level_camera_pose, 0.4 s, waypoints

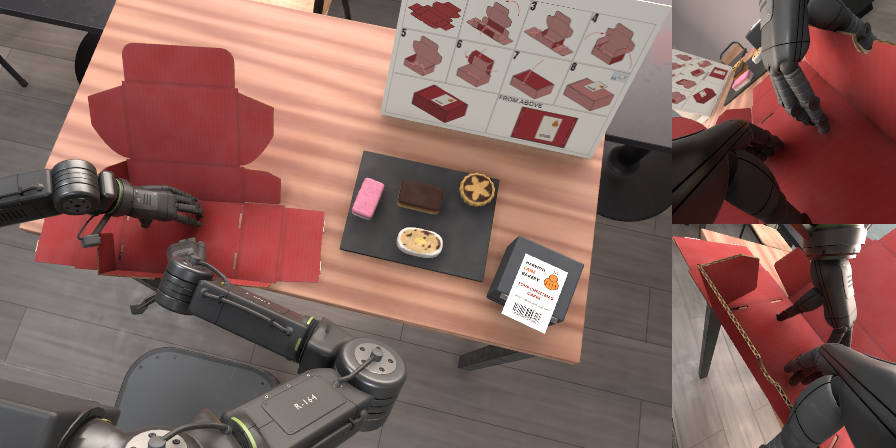R -276 986 211, -5 98 -19, -30 16 94, 81, tips 12 -11 103, 18 89 104, 3 81 107, -10 90 102, -23 87 86. L -317 1000 315, 2 100 1, -100 2 -6, 81, tips 13 11 103, 18 -89 104, 1 -90 104, -11 -90 102, -24 -88 86. Base. Camera 1812, -1 95 30, 100 1 0
R431747303495598481470516594081t500500500i500500500m500500500r500500500l500500500 L421750329502600501400502494081t500500500i500500500m500500500r500500500l500500500 B500500500

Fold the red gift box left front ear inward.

R430748303494598481474517595080m500507498l500501499 L420752326500600500400500501081m502501501 B500501500
